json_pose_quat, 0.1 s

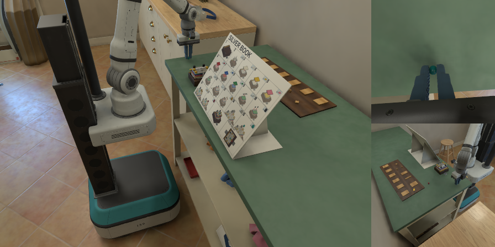R 431 213 879, 0 0 -100, -100 0 0, 11. Base. Camera 12 -1033 1506, 23 73 -64, 95 -31 -1
{"arm": {"position": [0.431, 0.213, 0.879], "rotation": [0.000, -0.708, 0.706, -0.003], "gripper": 0.011}, "base": [0.000, 0.000, 0.000]}

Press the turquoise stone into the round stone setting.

{"arm": {"position": [0.430, 0.189, 0.914], "gripper": 0.000}}
